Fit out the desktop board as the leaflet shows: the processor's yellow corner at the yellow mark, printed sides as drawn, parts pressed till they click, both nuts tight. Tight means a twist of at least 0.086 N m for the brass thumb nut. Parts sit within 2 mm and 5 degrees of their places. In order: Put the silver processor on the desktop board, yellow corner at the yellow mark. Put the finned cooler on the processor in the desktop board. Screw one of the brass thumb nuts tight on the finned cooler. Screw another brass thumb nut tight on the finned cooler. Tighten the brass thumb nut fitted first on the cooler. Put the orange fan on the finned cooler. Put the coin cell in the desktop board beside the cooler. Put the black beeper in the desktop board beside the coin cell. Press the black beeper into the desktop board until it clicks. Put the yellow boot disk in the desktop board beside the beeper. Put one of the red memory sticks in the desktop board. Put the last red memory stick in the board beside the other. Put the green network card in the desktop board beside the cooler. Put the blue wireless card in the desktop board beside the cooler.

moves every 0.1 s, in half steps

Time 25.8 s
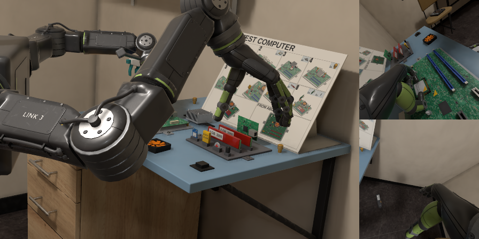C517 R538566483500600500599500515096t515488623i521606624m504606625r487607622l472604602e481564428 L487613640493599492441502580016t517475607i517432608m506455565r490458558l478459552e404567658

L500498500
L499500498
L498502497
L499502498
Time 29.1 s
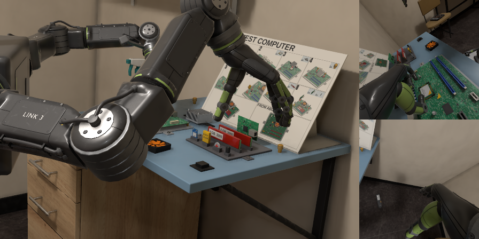C517 R538566483500600500599500515096t515488623i521606624m504606625r487607622l472604602e481564428 L487604640490599490441503581026t516481607i516424609m506456575r491460566l479462559e407565658

Lt503515516i501481517m498486535
Lt499525515i504474513m499463546
Lt499525507i507480504m501443535
Lt498516501m502455515
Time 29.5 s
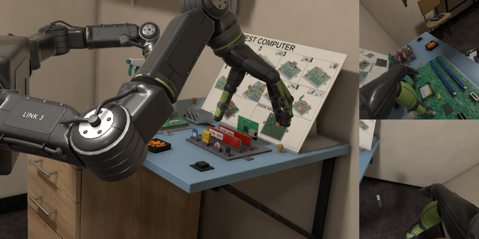C517 R538566483500600500599500515096t515488623i521606624m504606625r487607622l472604602e481564428 L487604640490599490441503581090t516508624i521397625m505410626r491460566l479462559e407565658

Lt499507499i503498499m501474501
hold
Li501496499m500496499
L500492497t499488501i501509500m500512500
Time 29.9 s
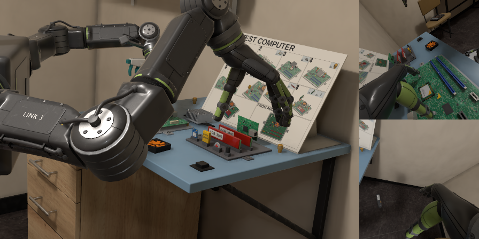C517 R538566483500600500599500515096t515488623i521606624m504606625r487607622l472604602e481564428 L487604640490599490441503581096t515512623i523397625m506395625r491460566l479462559e407565658

L504484499
L521478502503498498500t500493500m500510500
L546478505505498496500t500496500i500502499
L572482506506498495500t500494501i500501500m500503500l500499500
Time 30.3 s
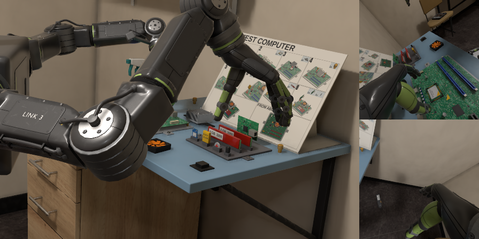C517 R538566483500600500599500515096t515488623i521606624m504606625r487607622l472604602e481564428 L495600641492599492441502580077t515500624i524408625m506407625r491460566l479461559e412564657

L593488508507498492500t500498500m500501500e580482477
L603496510508498491500
L604500512511498492500
L587506510510498493500
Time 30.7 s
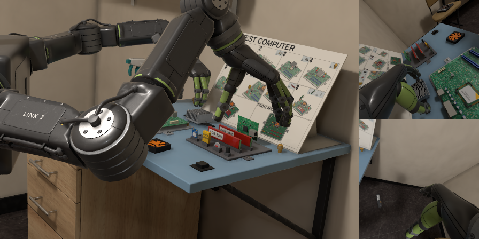C517 R538566483500600500599500515096t515488623i521606624m504606625r487607622l472604602e481564428 L517600644497600497439500580075t515499624i524408626m506408625r490460566l479461559e432561650

L559510506507498492500
L531512504
L510508503
L500504500
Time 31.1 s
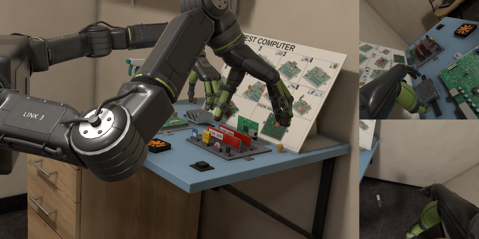C517 R538566483500600500599500515096t515488623i521606624m504606625r487607622l472604602e481564428 L523603645500600499439500579075t515499624i524408626m506408625r490460566l479461559e440562646

hold
hold
hold
L498504497
L498512497
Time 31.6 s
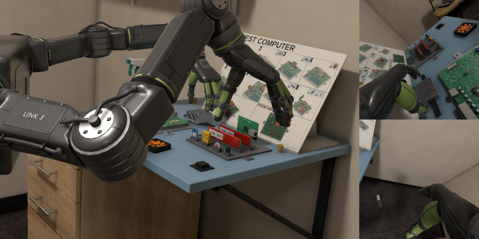C517 R538566483500600500599500515096t515488623i521606624m504606625r487607622l472604602e481564428 L523604645500600500439500579075t515499624i524408626m506408625r490460566l479461559e440563646

L500520497
L500524497
L498524497
L496520498502502499500
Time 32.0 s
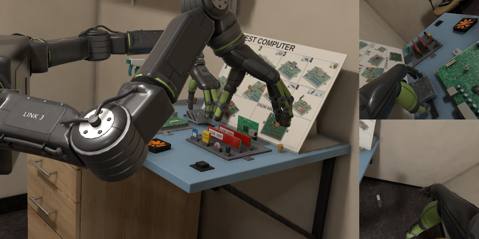C517 R538566483500600500599500515096t515488623i521606624m504606625r487607622l472604602e481564428 L523610644500600500439500579075t515499624i524408626m506408625r490460566l479461559e440565646

L499512498
L499506498500500500500
hold
hold
hold
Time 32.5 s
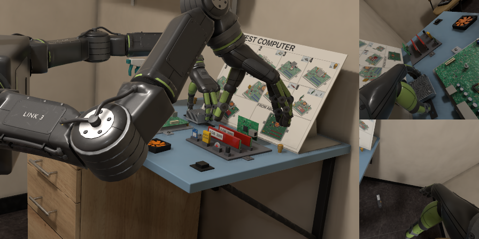C517 R538566483500600500599500515096t515488623i521606624m504606625r487607622l472604602e481564428 L523611644500600500439500579075t515499624i524408626m506408625r490460566l479461559e440566646

Lt500487500i500510500m500512500
Li500511500
Lt500488500i500510500m500512500
Lt500496500m501500500
Lt500498500i500500499m500501499
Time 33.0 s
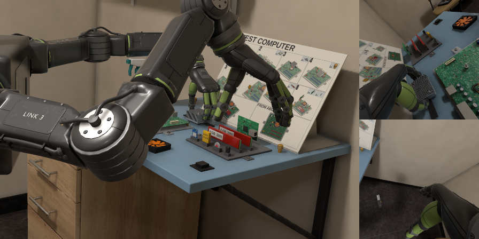C517 R538566483500600500599500515096t515488623i521606624m504606625r487607622l472604602e481564428 L523611644500600500439500579055t515489624i524419626m506418626r490460566l479461559e440566646

Lt501491500i500503500m500505499r500500498l500500499
Lt501484498i499507499m500509498r500500497l500500497
Lt501483498l501500497
Lt501482497i499509499m500510498r500500497
Lr499500497l501499498
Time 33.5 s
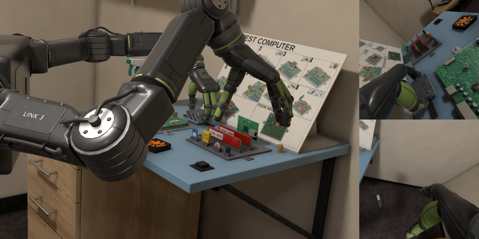C517 R538566483500600500599500515096t515488623i521606624m504606625r487607622l472604602e481564428 L523611645500600500439500579053t515487624i524419625m506419625r491460563l479461556e440566646

Ll500500498
Lr500500497l500500498
hold
L499494498r500499497l500499498
L499490498e500490497
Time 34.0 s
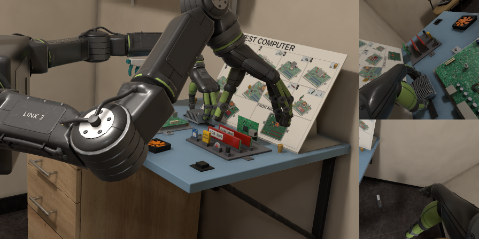C517 R538566483500600500599500515096t515488623i521606624m504606625r487607622l472604602e481564428 L523611644500600500439500579053t515487624i524419625m506419625r490459558l479460553e440566646

L498480497
L496466498r500499499l500499499
L479448496
L454430492
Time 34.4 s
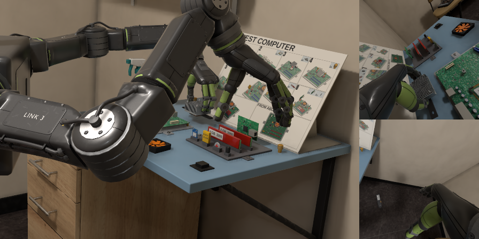C517 R538566483500600500599500515096t515488623i521606624m504606625r487607622l472604602e481564428 L520603644500600500439500579053t515487624i524419625m506419625r490458557l478458552e438563647

L424436489r500499499l500500499
L400460487
L391486484e388506537
L389498486498498501500
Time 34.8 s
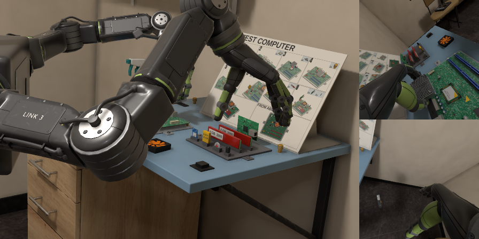C517 R538566483500600500599500515096t515488623i521606624m504606625r487607622l472604602e481564428 L499596641501600501439500579053t515487624i524419625m506419625r490458556l478459551e417562656

L406506485
L433510488
L461512492
L483510498
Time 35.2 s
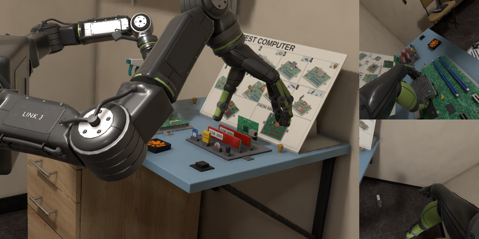C517 R538566483500600500599500515096t515488623i521606624m504606625r487607622l472604602e481564428 L487599639500600500438500579053t515487624i524419625m506419625r490458556l478459551e402565658

L496506498
L499502498
L499500498
hold
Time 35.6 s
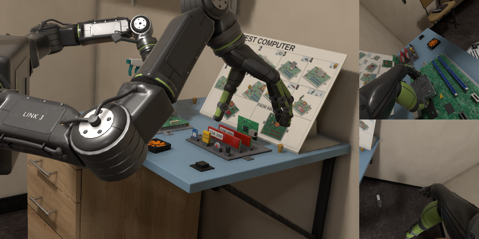C517 R538566483500600500599500515096t515488623i521606624m504606625r487607622l472604602e481564428 L487600640500600500439500579053t515487624i524419625m506419625r490458556l478459551e401565658

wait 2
L500498497
L500502497
L499504498500502503500
L499504498
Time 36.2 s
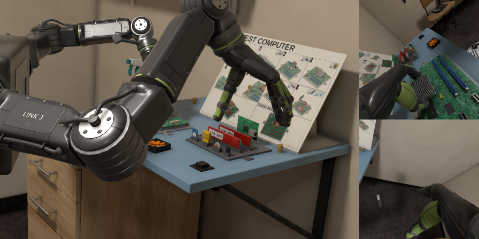C517 R538566483500600500599500515096t515488623i521606624m504606625r487607622l472604602e481564428 L487601640499600499439500579053t515487624i524419625m506419625r490458556l478459551e402565658

L500506497
L499508498
L496508498
L496508498
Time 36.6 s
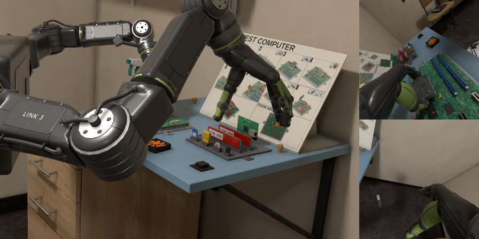C517 R538566483500600500599500515096t515488623i521606624m504606625r487607622l472604602e481564428 L487604640498600499439500579053t515487624i524419625m506419625r490458556l478459551e402565658

L499508498
L499508498
hold
hold
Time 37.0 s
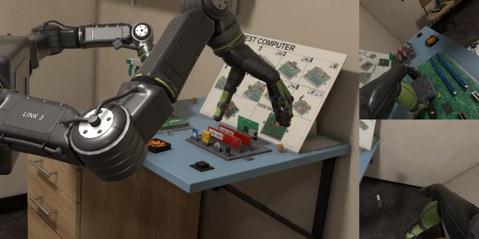C517 R538566483500600500599500515096t515488623i521606624m504606625r487607622l472604602e481564428 L487606640499600499439500579053t515487624i524419625m506419625r490458556l478459551e401566658

Lt500487499i500507500m499508499
L499496498t500495500i500502500m500503500
L499488498t500501500i500499500m500499500
L499478498t500503500i500497500m500497500
L499472498t500504500i500495500m500495500
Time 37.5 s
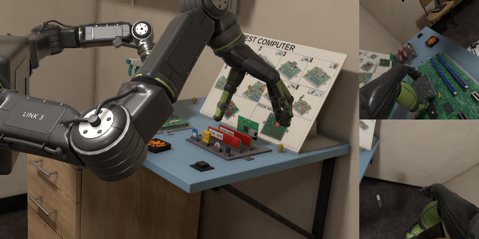C517 R538566483500600500599500515096t515488623i521606624m504606625r487607622l472604602e481564428 L487604640499600499439500579057t515490624i524417625m506417625r490458556l478459551e402565658

L498474497t500505500i500494500m500495500r500500503l501501504
L498484497i500497500m500497500r500501504l500501503
Lt500502500r500500505l501502506
Lr500501505l500501503
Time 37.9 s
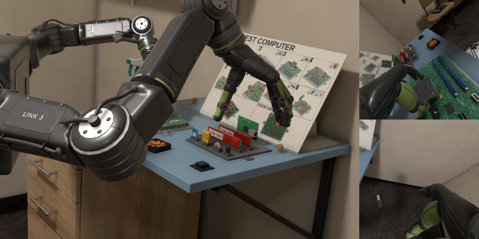C517 R538566483500600500599500515096t515488623i521606624m504606625r487607622l472604602e481564428 L487600640499600499439500579066t515494624i524413626m506413625r490458560l478460555e402565658

L499498498r499500503l500500503
Lt500493500i500505500m500506500r500501504l500500503
L500492500500496500500t500488500i500511500m500512500r500501503
L502486506500490500500t500488500i500511500m500512500
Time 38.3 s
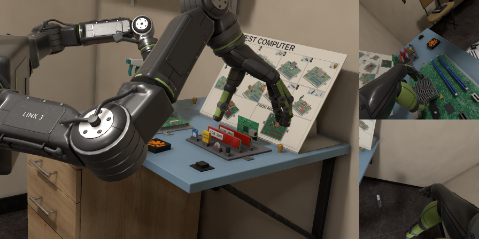C517 R538566483500600500599500515096t515488623i521606624m504606625r487607622l472604602e481564428 L487600640498600499438500579055t515488624i524418626m506419625r490459565l478461559e402565658

L508482517500480500500t500489500i500511500m500507500
L516482531500470500500t500497500i500506500m500505500
L524486545502462499500t500498500i500504500m500504500
L531490554502454499500m500501500
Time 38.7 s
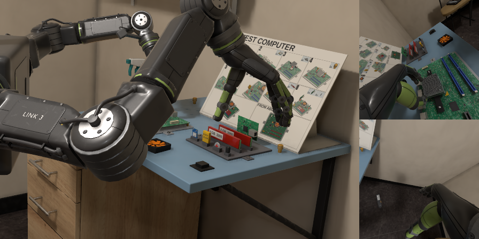C517 R538566483500600500599500515096t515488623i521606624m504606625r487607622l472604602e481564428 L491597646499600499423500564037t515480624i524428626m506428625r490460566l478461559e402565658

L534494562502450499500t500493499i499505499m500503499r500500499l501500499
L535496564502448499500t500497500i500502500r499500500l501500500
L534496565502446499500t500499500i500499500m500501500r500500501
L536498565502446499500r500500501e515492496
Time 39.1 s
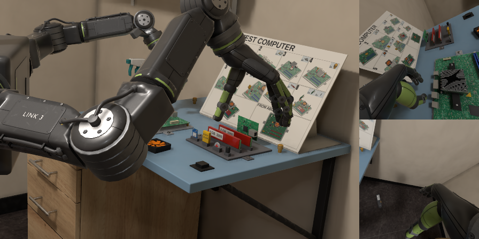C517 R538566483500600500599500515096t515488623i521606624m504606625r487607622l472604602e481564428 L498597661499600498404500530030t515476624i524431625m506431625r490460566l479461559e404564658

L536498565503446500500m500499501e522488496
L535496564503446500500e526486495
L535496564502448499500e531490494
L535496564502448499500
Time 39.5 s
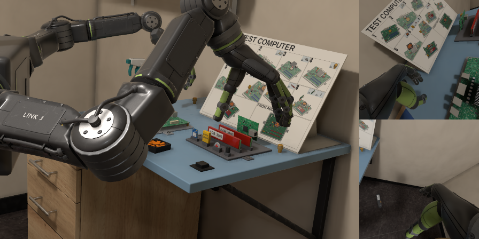C517 R538566483500600500599500515096t515488623i521606624m504606625r487607622l472604602e481564428 L506597675500600498401500490032t515477624i524429625m506429626r490460566l479461559e410562657

L536498565503446500500
L536498565503446500500
L535502564503446500500
L535510564503446500500
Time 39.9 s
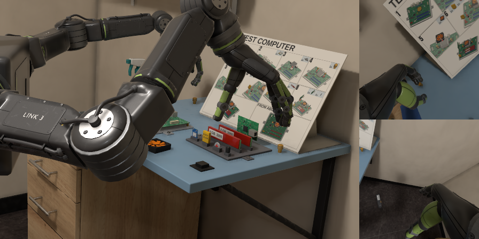C517 R538566483500600500599500515096t515488623i521606624m504606625r487607622l472604602e481564428 L514597690500600498413499451032t515477624i524429625m506429626r490460566l479461559e422559654

L529524556503448500500
L524538545503450500500
L514538525503460500500
L506530508503474500500
